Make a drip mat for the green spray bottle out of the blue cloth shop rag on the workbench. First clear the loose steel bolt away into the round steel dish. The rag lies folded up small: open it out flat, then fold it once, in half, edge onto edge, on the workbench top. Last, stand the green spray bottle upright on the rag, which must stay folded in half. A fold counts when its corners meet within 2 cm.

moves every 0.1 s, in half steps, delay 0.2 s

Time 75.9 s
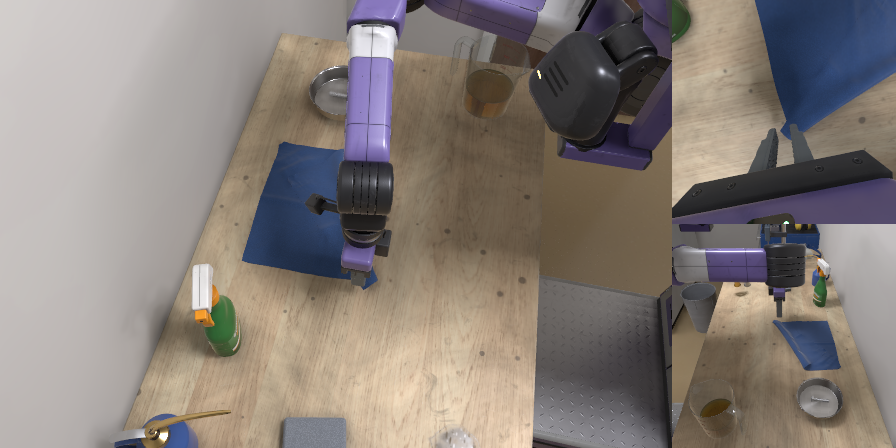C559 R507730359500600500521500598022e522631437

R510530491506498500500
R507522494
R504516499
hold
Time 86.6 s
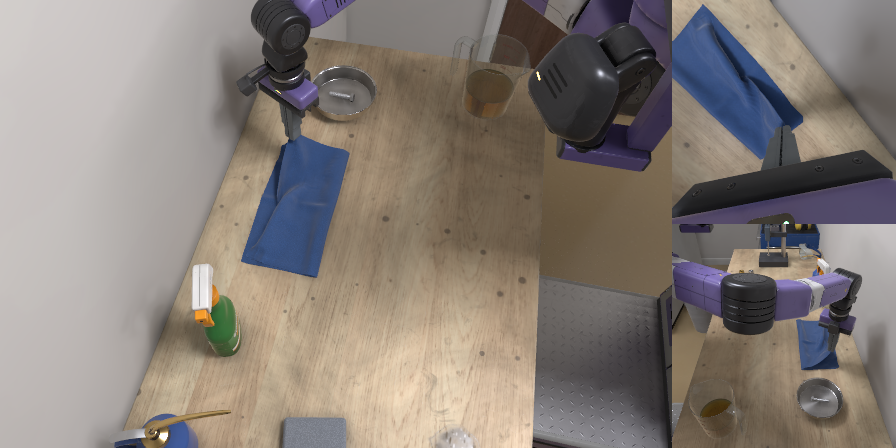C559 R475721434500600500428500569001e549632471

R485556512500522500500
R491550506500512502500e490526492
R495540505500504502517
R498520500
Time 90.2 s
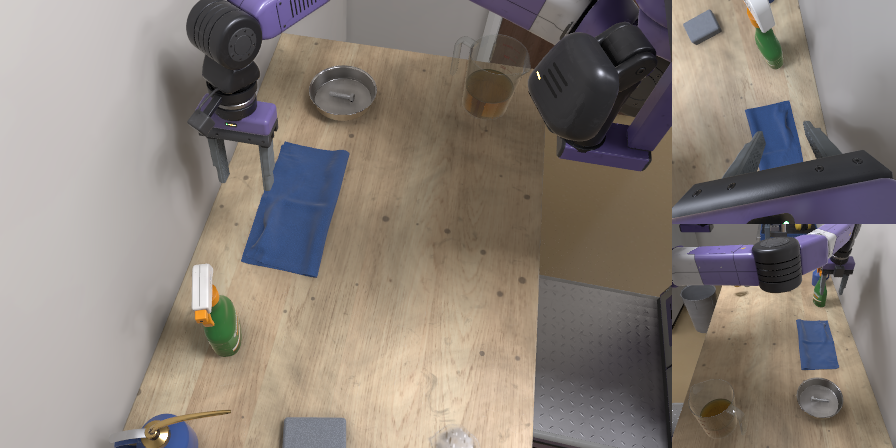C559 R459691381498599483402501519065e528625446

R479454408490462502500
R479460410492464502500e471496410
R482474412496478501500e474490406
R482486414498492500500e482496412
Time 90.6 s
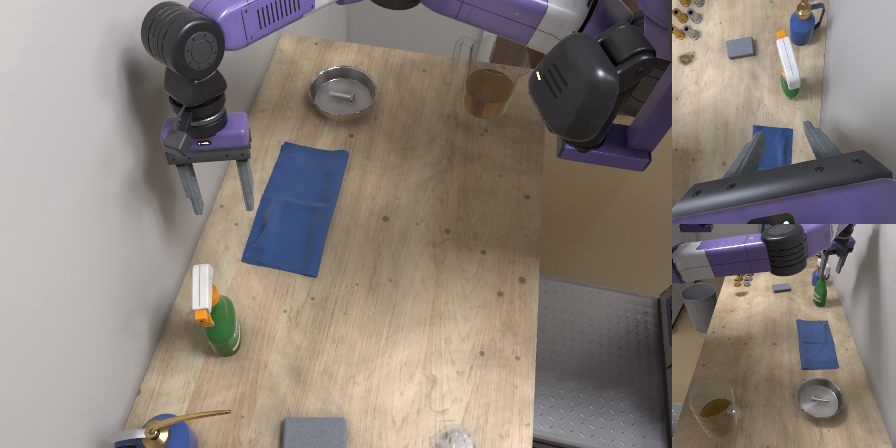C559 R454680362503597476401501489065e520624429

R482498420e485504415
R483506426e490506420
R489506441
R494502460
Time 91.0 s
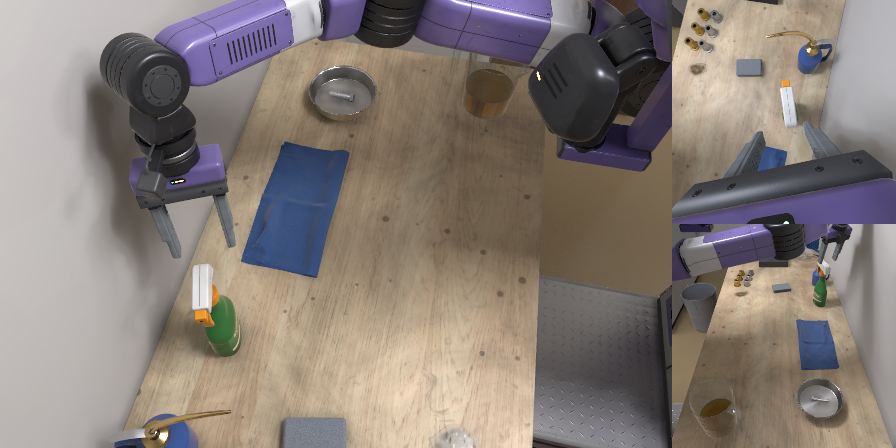C559 R450678343506597475402501478065e515624408

R496500483
hold
R502496501
hold
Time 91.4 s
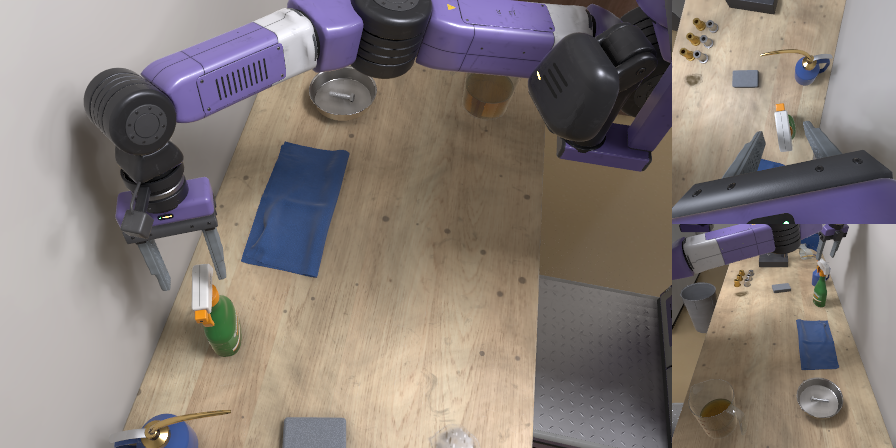C559 R448679333506597475402501479065e514625397

R502500501
R502516501500508500500
R505536503500514500500
R505544503500512500500
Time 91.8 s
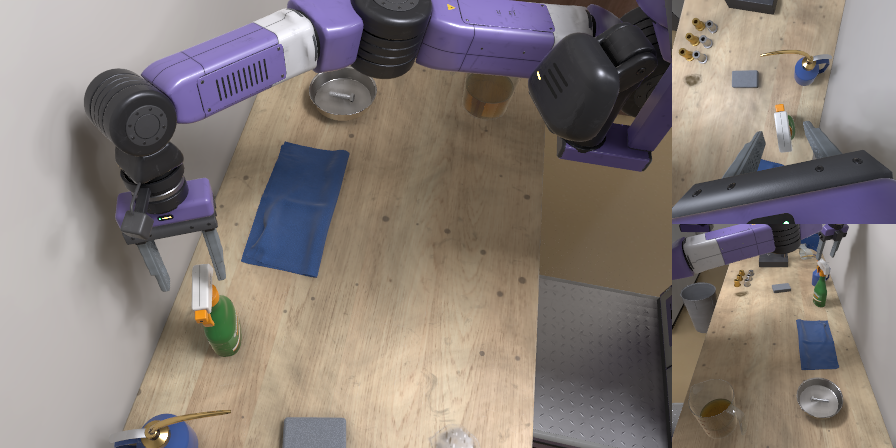C559 R448679333506597475402500479065e514625397

R505544503500508500500
R505542503e503518518
R503540503
R502534500
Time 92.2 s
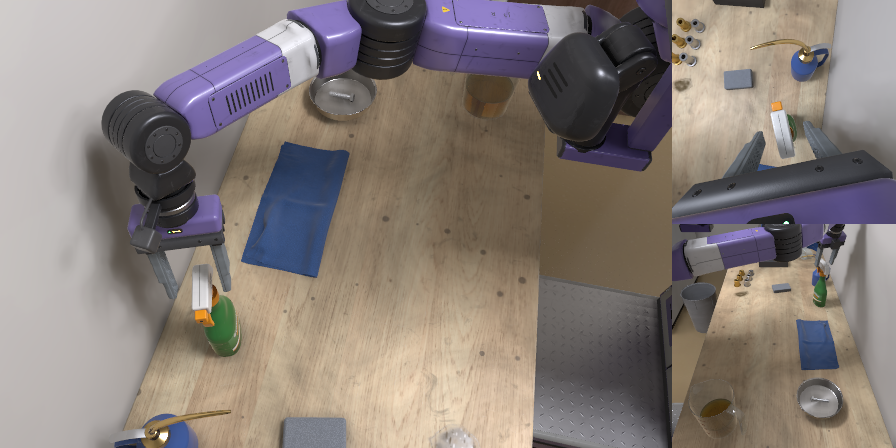C559 R448689333504597475401501487065e513630402

R502530500
R502516501
hold
hold
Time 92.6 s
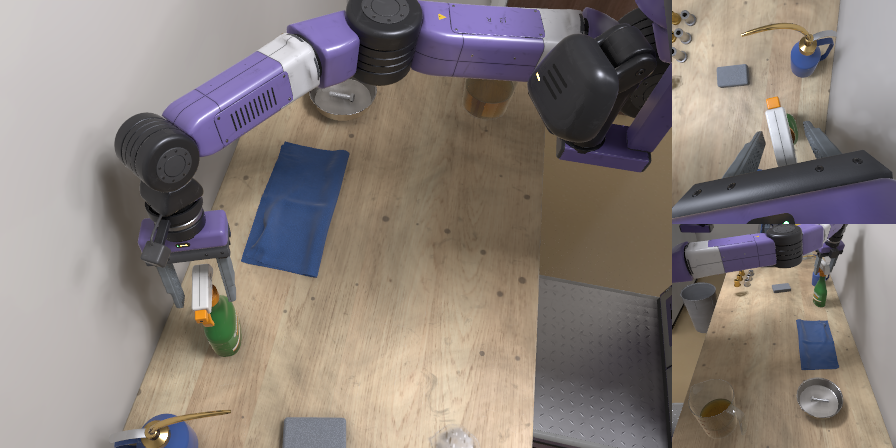C559 R448697333504597475401501487065e513634403

R502496500499500502462
hold
R502498501500500500500
hold
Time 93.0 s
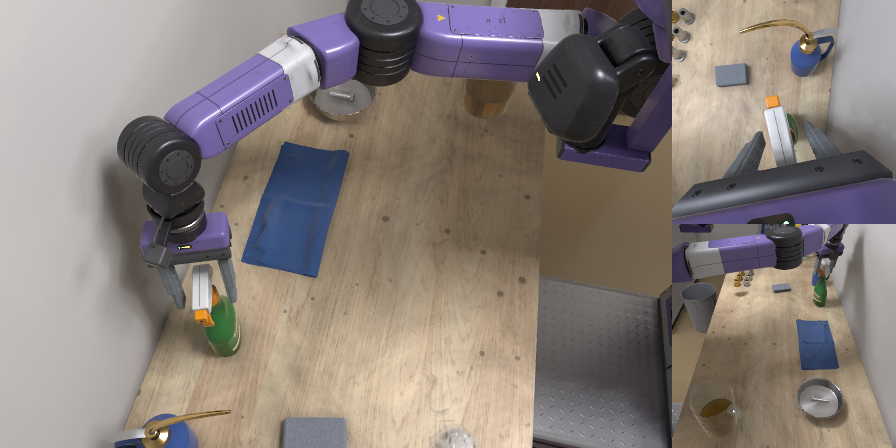C559 R448698333503597474401500487065e513634404

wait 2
R502496501500500500494
hold
R501494504
R504476507
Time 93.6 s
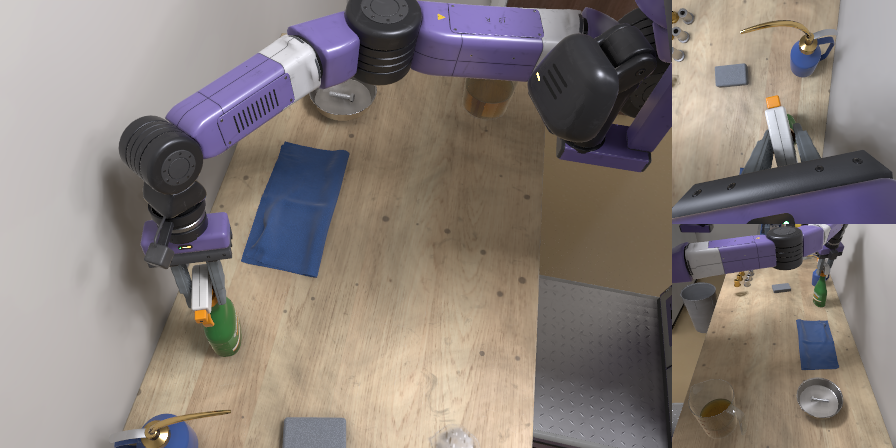C559 R448698333503597474401500487033e513635404

R508454515
R517444535e506464540
R524448554
R519466543
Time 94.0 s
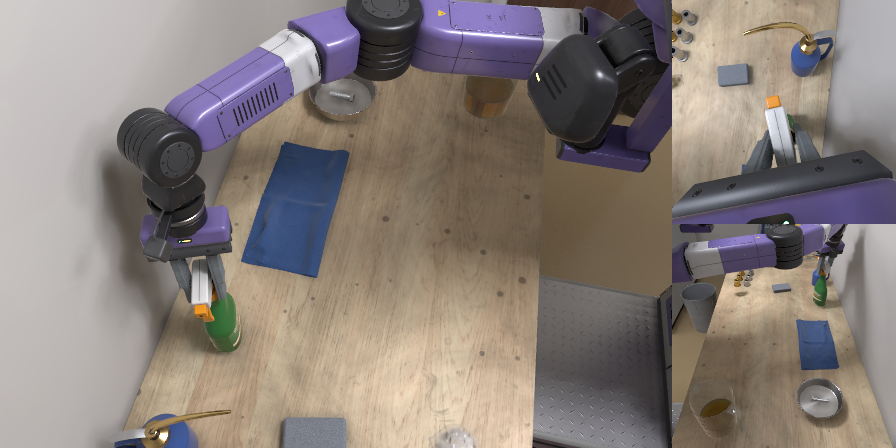C559 R449694335503597474401500487033e513633405

hold
hold
R501494498
R504494507
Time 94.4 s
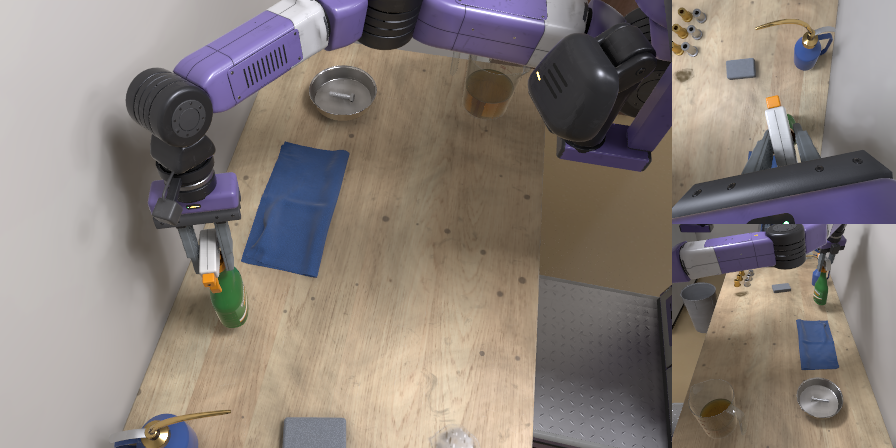C559 R452688342503597474401500487033e515628414

R520494545
R536492584e523498591
R543492605e535492607
R545492604e540490599
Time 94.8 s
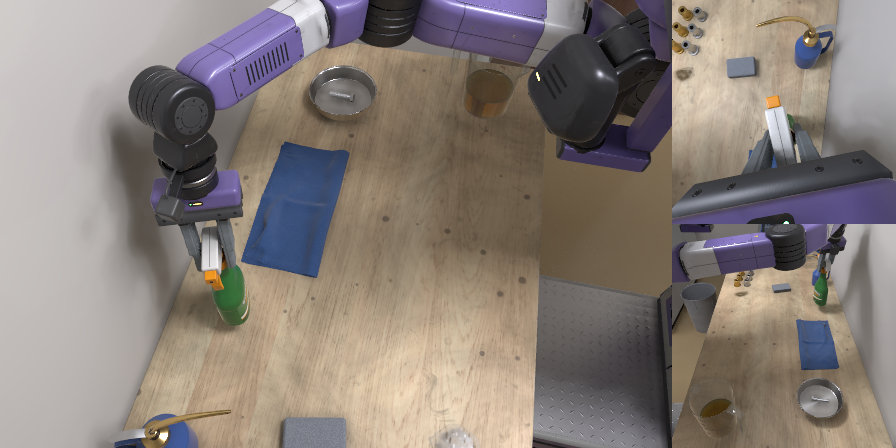C559 R454688346503597474401500487033e516629419

R545494604e545496596
R545492604e550500592
R545494604e555498587
R547494602e558500580
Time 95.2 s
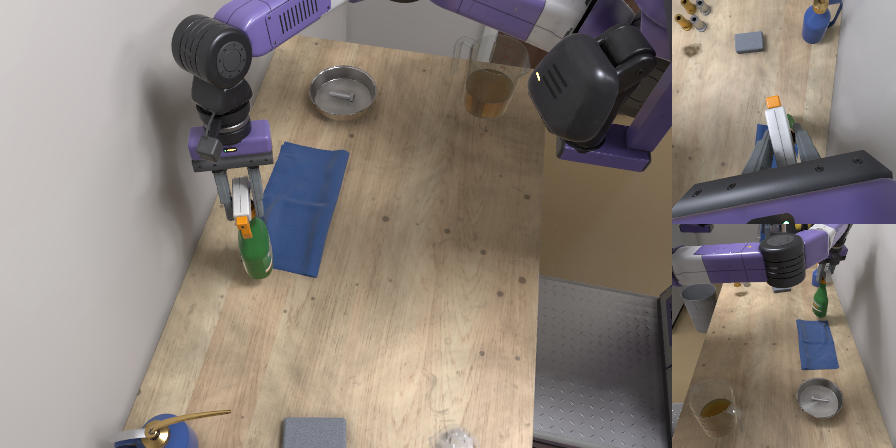C559 R463688368503597474401500487033e525628442

R544494600e558500572
R543498594e560502567
R533512574e545510548
R523526550e534518535
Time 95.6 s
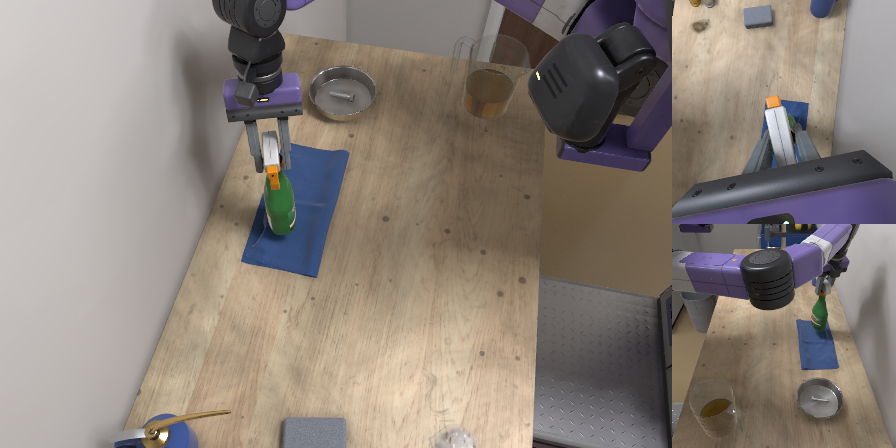C559 R472688390503597474401499487033e538628460

R512532524e517520518
R504528507e503518505
R501522498e495514497
R501514498e495508497
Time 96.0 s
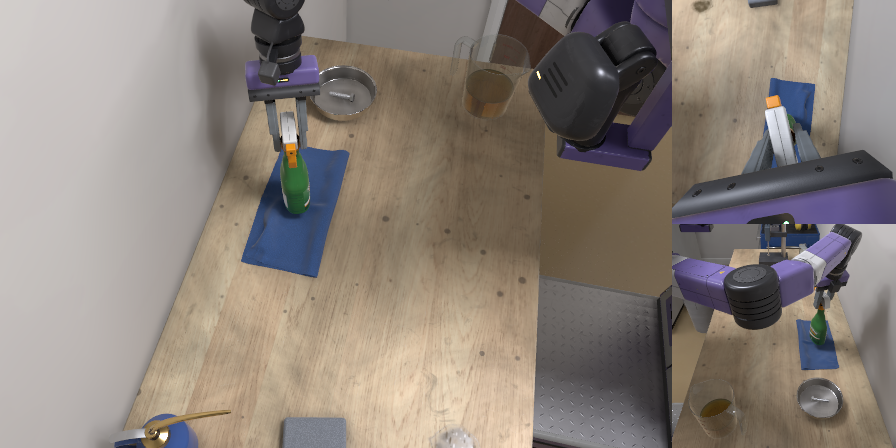C559 R478693402503597474401499487033e546631468

R502504500
hold
hold
R502498500
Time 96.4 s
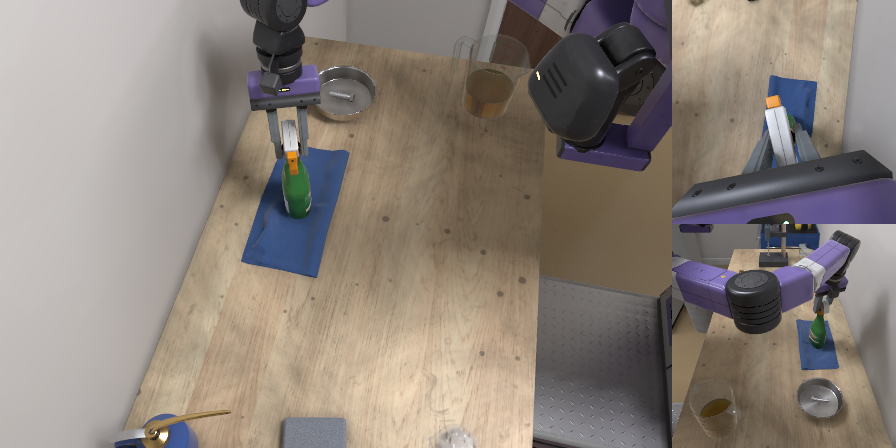C559 R478698402503597474401500487033e545634468

R502502500500500500532
hold
R500504502
R498502515
R496492534
R494486557
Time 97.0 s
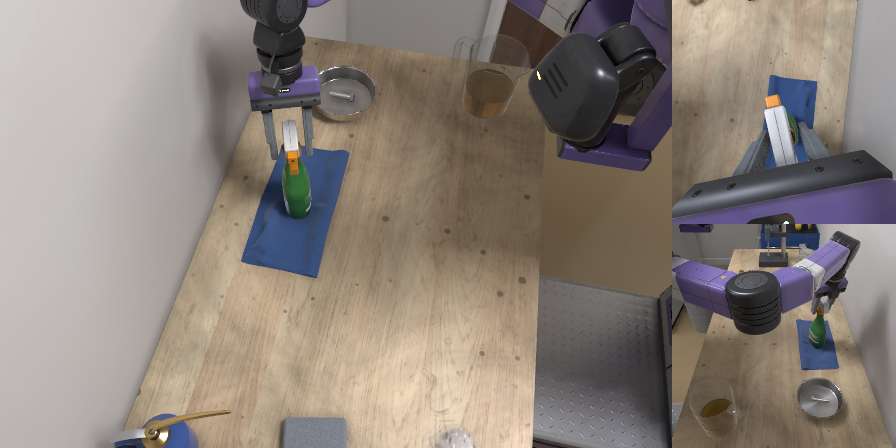C559 R478698403503597474401500487060e546634468

R495484576500500500513e523492519
R499482587e531490523
R505482592502500500522e537492526
R515486585e537498526
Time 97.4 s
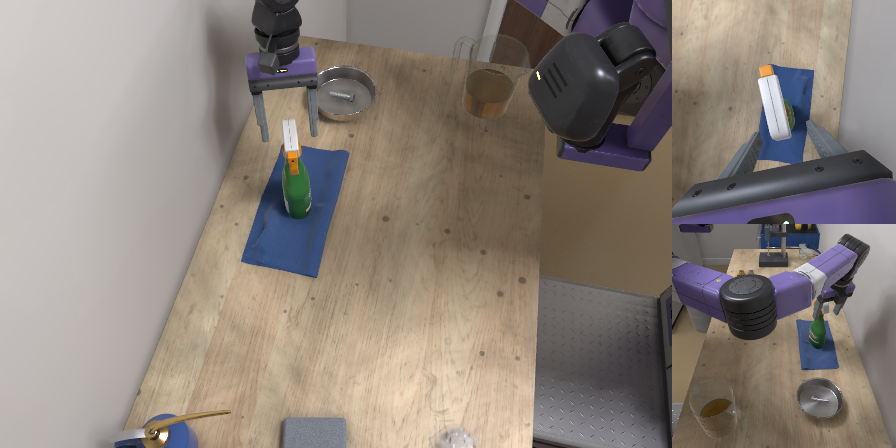C559 R476697414503596474401500487078e549634472

R520490571500500500512e539496525
R518492553
R511494536
R507496519
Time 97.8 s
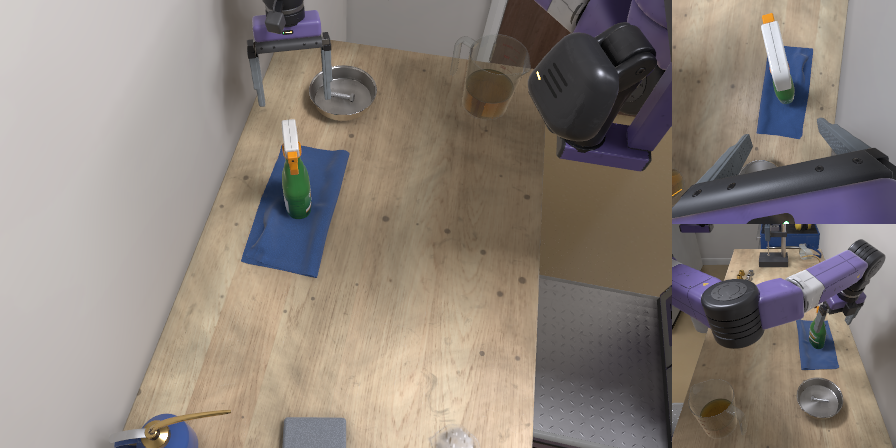C559 R479694433503596474401500487110e557633477

hold
hold
hold
hold
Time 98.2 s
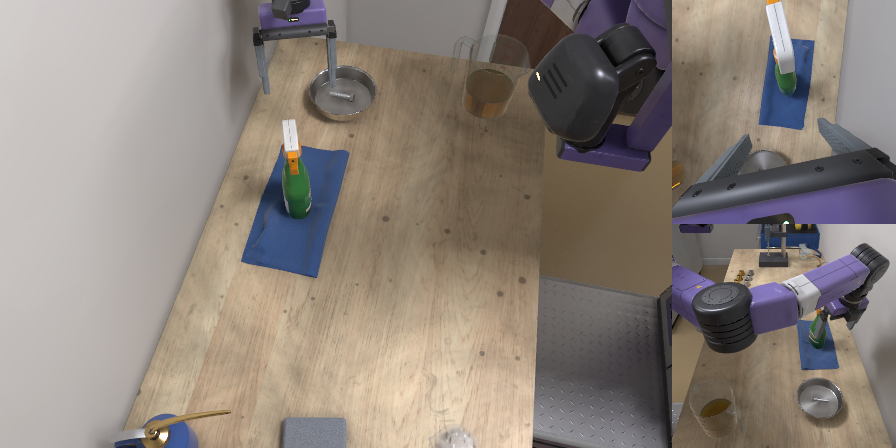C559 R480694438503596474401500487110e560633479

hold
R501498496
hold
hold
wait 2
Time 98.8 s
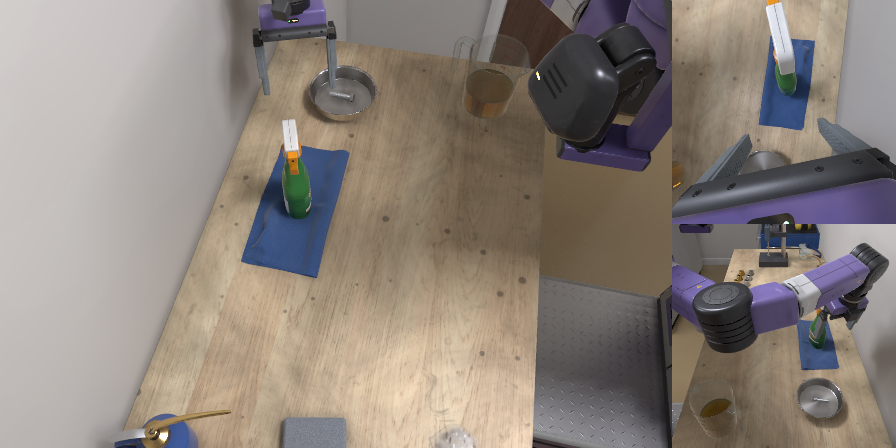C559 R480694437503597474401500487110e560633479

hold
hold
hold
hold
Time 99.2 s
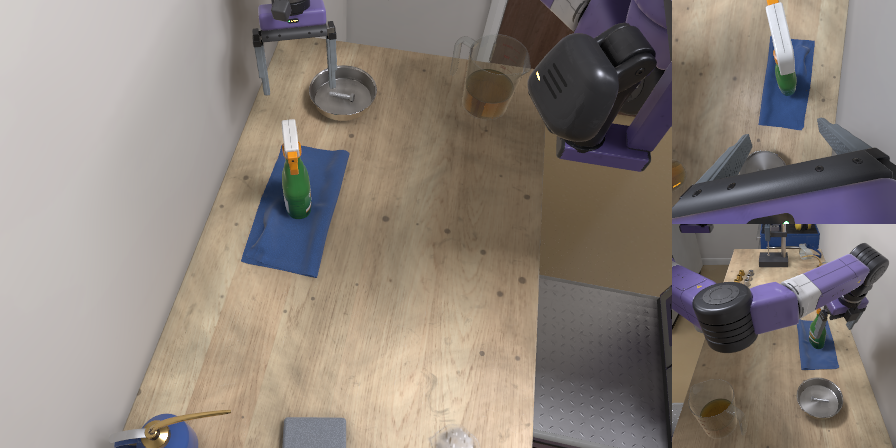C559 R480694437503597474401500487110e560633479

hold
hold
hold
hold
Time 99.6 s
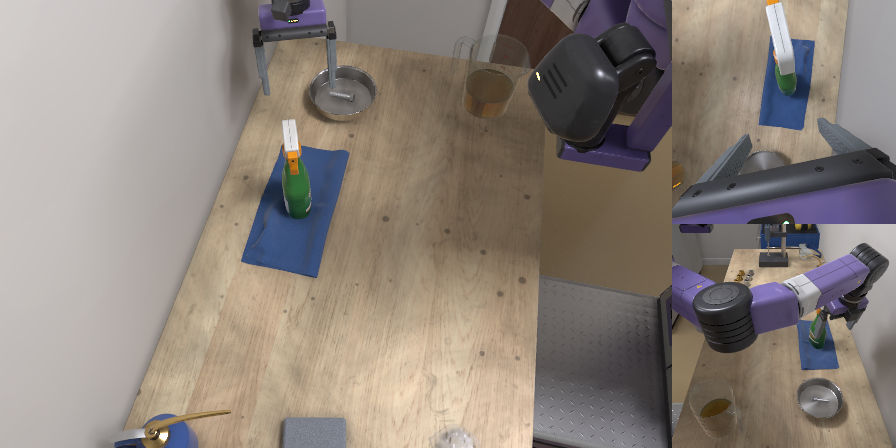C559 R480694437503597474401500487110e560633479

done
